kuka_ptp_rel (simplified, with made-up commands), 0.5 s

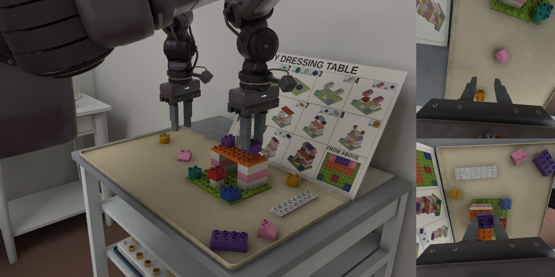R joints 107 19 -114 88 -72 17 66, 515 -75 121, -1 0 -100, -100 -5 1, 31. L joints 106 35 -121 88 -68 14 61, 536 213 81, 0 -1 -100, -99 -15 0, 38. Torso joints 685. Base. Camera -60 -610 422, 60 72 -35, 77 -64 0

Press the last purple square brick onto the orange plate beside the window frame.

R: PTP_REL {A1 -1.35, A2 -3.29, A3 -3.14, A4 -6.76, A5 2.52, A6 1.62, A7 0.46}
R: GRIP(0.0)
L: PTP_REL {A1 -1.45, A2 7.50, A3 -3.75, A4 -2.05, A5 2.56, A6 -1.42, A7 -5.03}
SET_torso({t1 2.0})
